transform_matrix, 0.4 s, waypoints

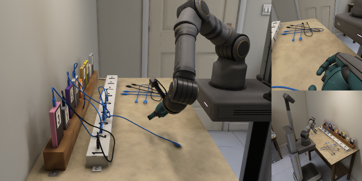R 387 218 883, 63 -31 -71, -59 -79 -18, 14, tips 14 21 90, 14 58 92, 5 37 62. Base. Camera 472 986 1243, -3 -94 -33, -100 3 1
matrix: 0.506 -0.593 0.626 0.387 -0.534 -0.786 -0.313 0.218 0.678 -0.176 -0.714 0.883; gripper: 0.014; thumb: 0.014 0.021 0.090; index: 0.014 0.058 0.092; middle: 0.005 0.037 0.062
base: 0.000 0.000 0.000

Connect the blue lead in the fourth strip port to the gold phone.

matrix: 0.646 -0.746 0.158 0.340 -0.738 -0.664 -0.121 0.271 0.195 -0.039 -0.980 0.883; gripper: 0.015
